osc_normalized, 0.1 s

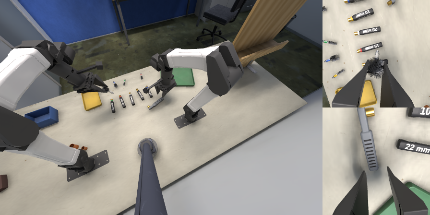R 252 -189 57, 3 0 -100, 94 34 3, 39. L 322 78 186, -7 -36 -93, -90 42 -10, 27. Camera -102 -28 626, 42 -20 -88, -43 -90 0

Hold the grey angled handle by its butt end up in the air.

[-0.031, -0.014, -0.052, -0.022, 0.049, -0.016, -0.04, 0.000, 0.000, 0.000, 0.000, 0.000, 0.000, 0.41]
